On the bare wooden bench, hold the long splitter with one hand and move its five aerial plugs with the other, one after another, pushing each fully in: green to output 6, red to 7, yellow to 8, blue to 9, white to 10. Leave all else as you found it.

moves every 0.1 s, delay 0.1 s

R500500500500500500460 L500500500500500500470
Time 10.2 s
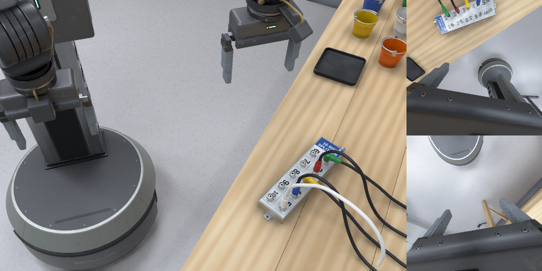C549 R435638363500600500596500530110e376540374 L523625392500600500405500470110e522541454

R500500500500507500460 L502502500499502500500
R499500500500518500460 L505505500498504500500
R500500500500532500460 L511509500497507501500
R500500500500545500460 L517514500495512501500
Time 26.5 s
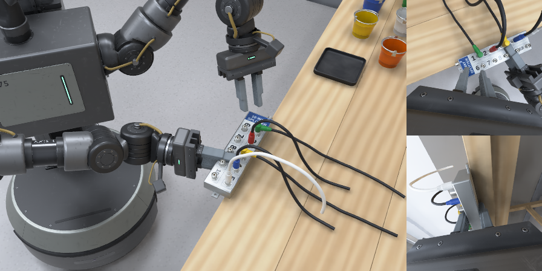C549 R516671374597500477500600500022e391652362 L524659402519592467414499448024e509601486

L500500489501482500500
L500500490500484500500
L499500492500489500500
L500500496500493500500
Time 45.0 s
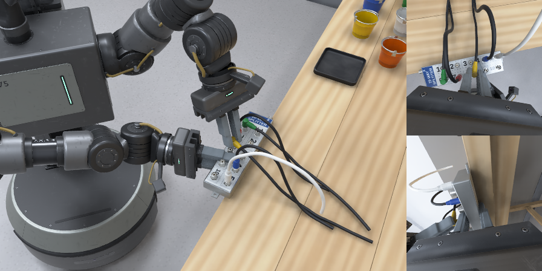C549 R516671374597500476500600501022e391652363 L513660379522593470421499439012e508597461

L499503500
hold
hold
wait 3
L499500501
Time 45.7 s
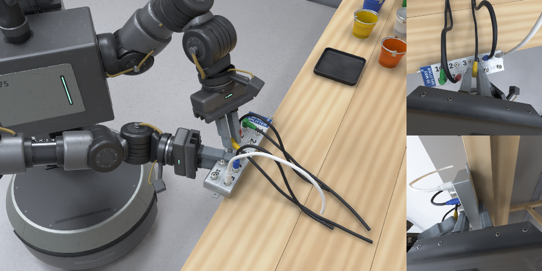C549 R516671374597500476500600501022e391652363 L513661379522593470421499439012e508597461

hold
hold
hold
L500500500499500498500
L500501500497500497500
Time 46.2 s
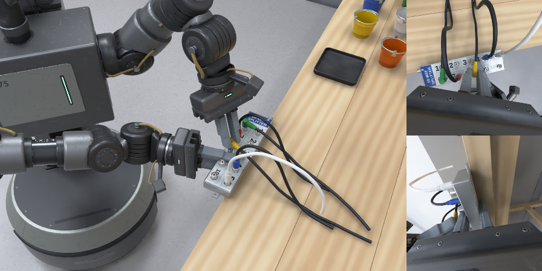C549 R516671374597500476500600501022e391652363 L513661379523593470421499439012e508597462

L500504500
L500506500
R500500500500500500500 L500508499
R500499500 L500510500502500501500
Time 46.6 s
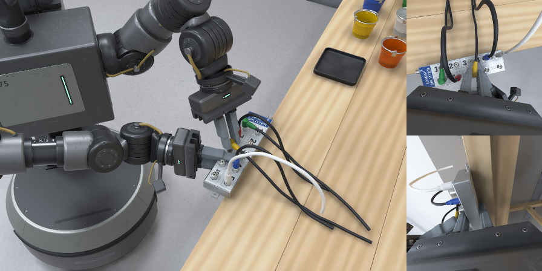C549 R516671374597500477500600500022e391652363 L513662379525591467421500439012e509598463

R500497500500500500500 L500512500503500502500
R500496500 L501513499503500503500
R500495500500500500500 L501511500
R500496500 L500510500
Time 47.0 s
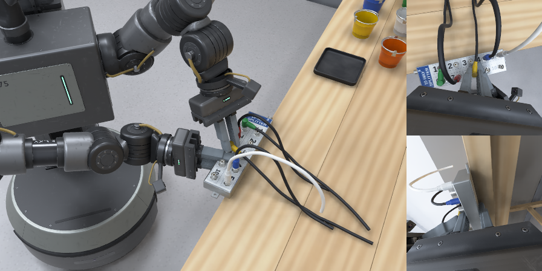C549 R516671374597499476501600500022e391652363 L513663379524592469421500439012e509598462

R500498500500500501500 L500505500500500500500
R500501500501500502500 L500499500499500499500
R500502500 L500499500
L500499500
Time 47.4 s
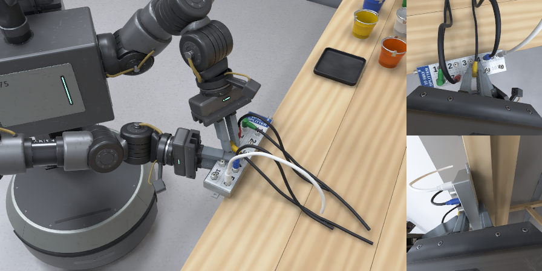C549 R516671374597501476499600501022e391652362 L513663379525591468421500439012e509598462

hold
hold
L500499500499500500510
L500499500499500500507
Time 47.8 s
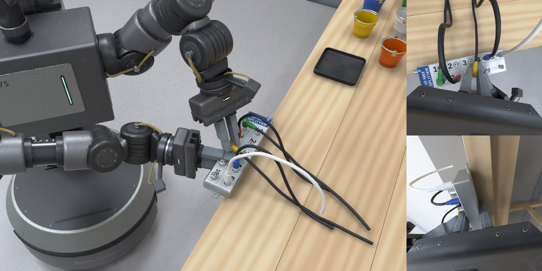C549 R516671374597500476500600501022e391652362 L513663379525591468421500439012e509598462

hold
hold
L499495501501501500500
L499486501502501501500
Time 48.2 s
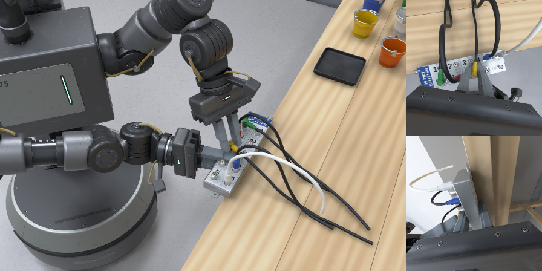C549 R516671374597500476500600501022e391652362 L513662379524591468421500439019e509598463

L498483494
R500504500501500502500 L497489482500502500500
R500505500 L499499475498502499500
R500506500501500502500 L505508477497502498500e506507484
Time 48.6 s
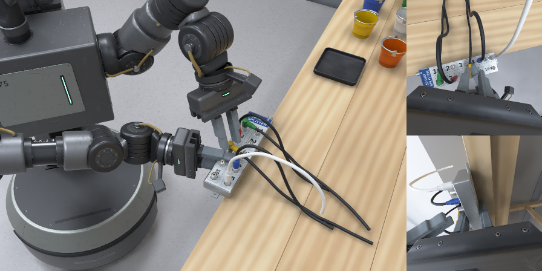C549 R516671374597500476500600501022e391652363 L512657373524591467419499441019e506595458

R500507500 L508511483497502498500e514513487
R500508500502500503500 L508512488e513513490
R500509500 L505509493499500499500e508508494
Le503503498
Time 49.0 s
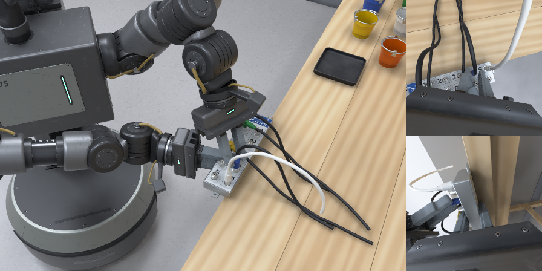C549 R516671374597500476500600501022e391652362 L515662368525590464418500442019e510600453

L501501499
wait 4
L501501499
hold
hold
L501501499500500500481
hold
hold
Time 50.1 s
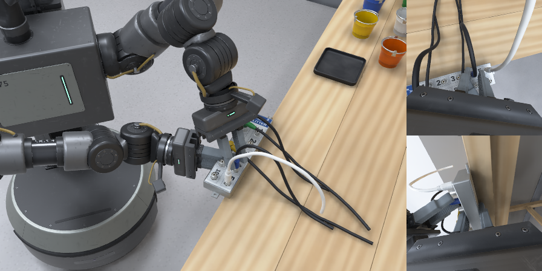C549 R516671374597500476500600501022e391652362 L515662368525590464419500442019e511600453

hold
hold
L501497500
L501494500
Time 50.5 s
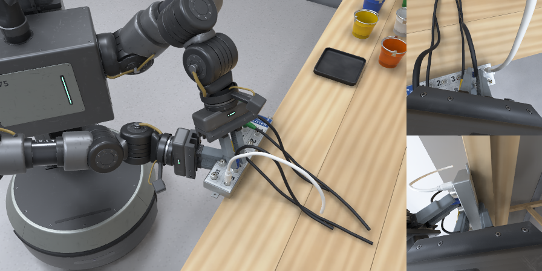C549 R516671374597500476500600501022e391652362 L515662368526590464419500442012e510600453

L501489500
L501484500
L501485500
L500493500
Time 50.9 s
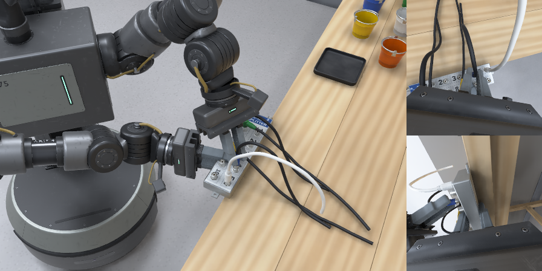C549 R516671374597500476500600501022e391652362 L515657368525590464418500442012e509598454

R500508500 L497498501500502500500
R500507500501500503500 L492500504500503500500
R500506500501500502500 L488503506500504500500
R500504500 L487504507501504501500
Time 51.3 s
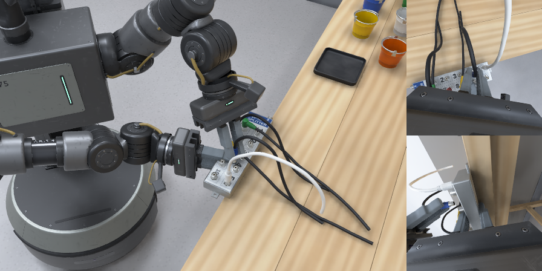C549 R516671374597500476500600501022e391652362 L513656369525590463417500445012e508598456

R500503500 L490505505501503501500
R500502500500500501500 L494506503
L497506501500501500500
L499504500
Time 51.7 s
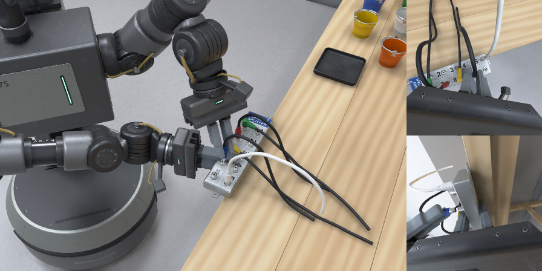C549 R516671374597500476500600501022e391652362 L509658371523590463415500448012e509599457

hold
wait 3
L500500500
L500500501
hold
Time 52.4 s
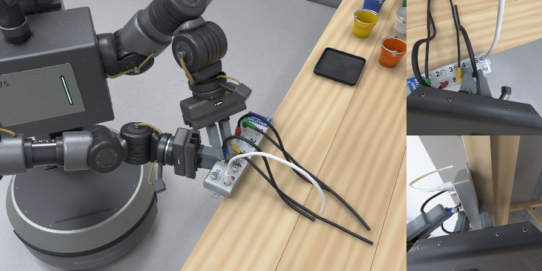C549 R516671374597500476500600501022e391652362 L509659371522590462415500448012e509599457

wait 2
L499501500
L499502500
L499504500
L500506500
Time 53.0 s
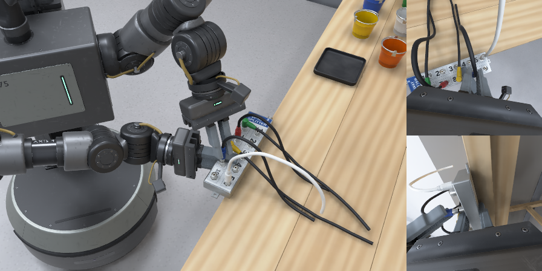C549 R516671374597500476500600501022e391652362 L508660371523590462415500448012e510599457

R500500500 L500508500
R500499500500500500500 L500510500502500501500
R500497500 L500512499
R500495500500500500500 L501512499503500502500
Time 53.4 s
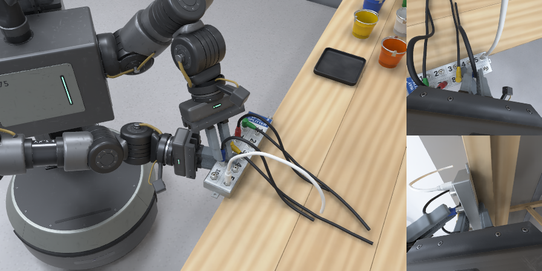C549 R516671374597499476501600500022e391652362 L508662371522590463415500448012e510599456

L500511500
R500496500 L500509500
R500498500501500501500 L500504500500500500500
R500501500501500502500 L500499500499500499500
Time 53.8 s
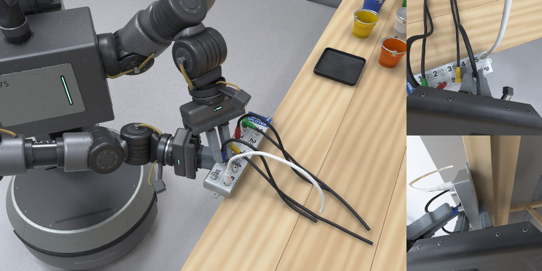C549 R516671374597499476501600500022e391652362 L508662371522590464415500448012e510599456

R500502500 L500498500
hold
hold
L499498501499500500510
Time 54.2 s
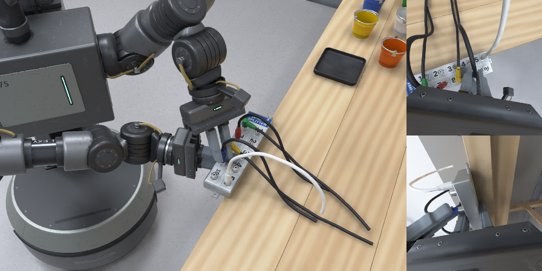C549 R516671374597501477500600501022e391652362 L508662371523590463415500448012e510599456

L499498501499500500508
hold
L500500500
L498496504
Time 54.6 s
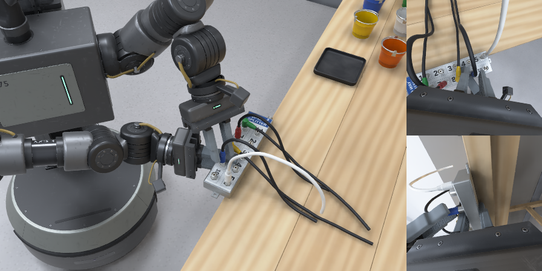C549 R516671374597500476500600500022e391652362 L508662371523590462415500448020e510599457

L493488512
L486485513
L480490504
L481496491
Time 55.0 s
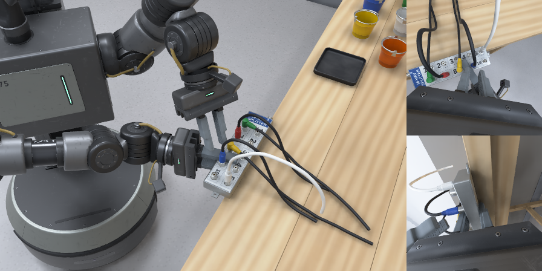C549 R516671374597500476500600500022e391652362 L502657375523590462415499448020e507596460

L488499479
L500498473500501500500
R500504500501500502500 L512495471500502500500e499503477
R500505500 L521499479500503500500e508509484
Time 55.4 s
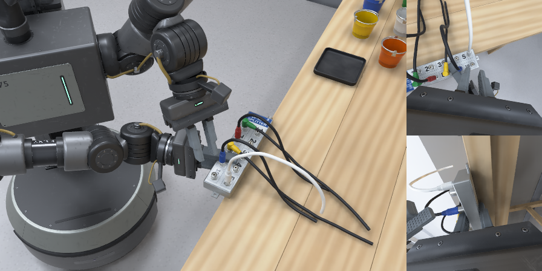C549 R516671374597500476500600501022e391652362 L502655364522590462414500449020e504595451

R500506500501500502500 L526508492
R500508500502500503500 L522516497499501500500
R500509500e499499500 L512521491
R500510500 L505520489
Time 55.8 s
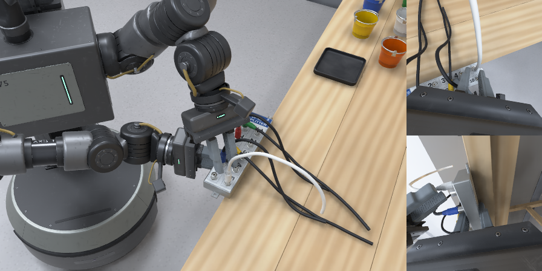C549 R516671374597500476500600501022e391652362 L510661361521590461413500451020e509600448

hold
R500510500502500504500
hold
hold
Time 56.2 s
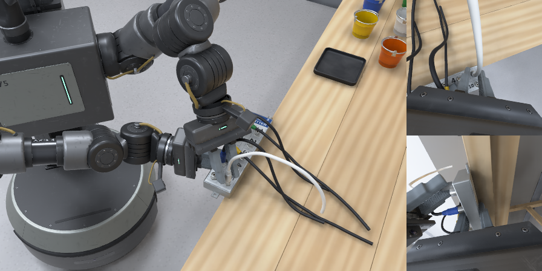C549 R516671374597500476500600501022e391652363 L510663360522590461413500451020e510601447

hold
hold
L501502499500500500481
hold
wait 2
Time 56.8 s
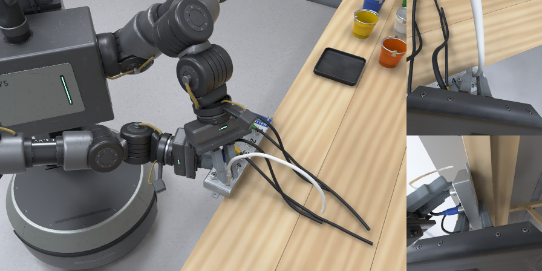C549 R516671374597500476500600501022e391652363 L511663360522590461413500451012e510601447

L500499499
L501496499
L501492499
L501486499
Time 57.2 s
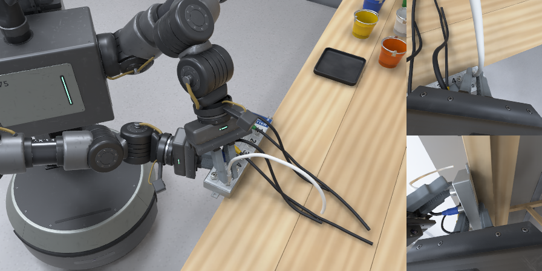C549 R516671374597500476500600501022e391652363 L511663360521590462413500451012e509601447

L501484499
L501488499
R500509500 L499495500500501500500
R500508500501500503500 L494498503501502500500
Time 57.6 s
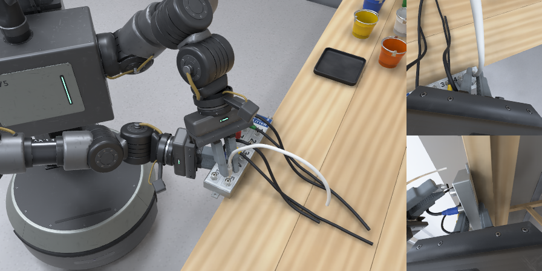C549 R516671374597500477500600501022e391652363 L511657360521590461413500451012e507599448

R500507500 L490501505500503500500
R500505500501500502500 L488504506500504500500
R500504500 L488505506500504501500
R500503500501500501500 L491506504500503501500
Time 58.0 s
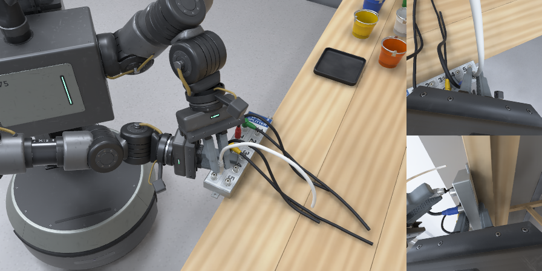C549 R516671374597500477500600501022e391652363 L505658362519590460410500456012e508599450

R500502500 L496506503
L499504501
L500502500
hold
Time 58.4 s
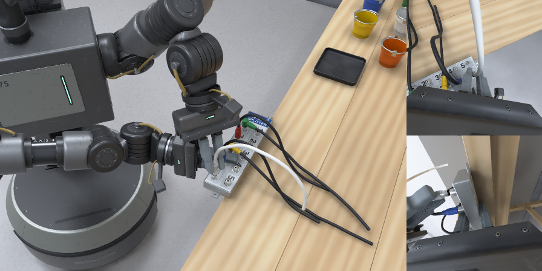C549 R516671374597500477500600501022e391652363 L504660363518590460410499457012e509599451

hold
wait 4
L499500500
L498500501
L499501501
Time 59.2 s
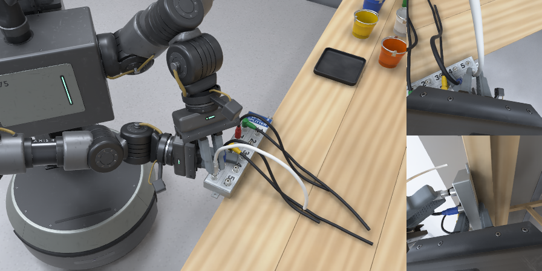C549 R516671374597500477500600501022e391652363 L504660363518590460410499457012e509599451

L500502500
L500505500
R500502500500500501500 L500506500
R500500500500500500500 L500508500501501500500
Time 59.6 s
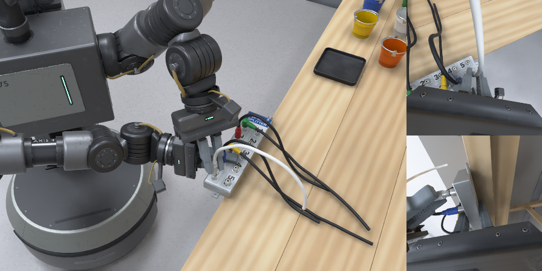C549 R516671374597500477500600501022e391652363 L504661363519590460410499457012e509600451

R500499500 L500510500502500501500
R500497500500500500500 L500512500503500501500
R500495500500500500500 L500512500503500501500
L500510500
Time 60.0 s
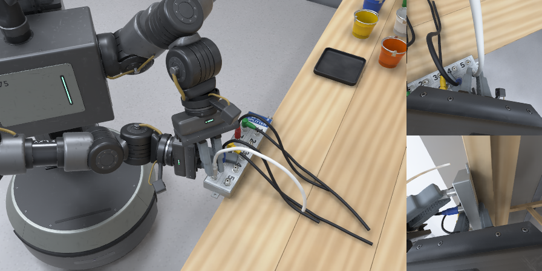C549 R516671374597499477501600500022e391652362 L504663363518590461410500457012e509600450

R500496500 L500509500
R500499500500500501500 L500504500501500501500
R500502500500500502500 L500499500499500500500
R500502500500500502500
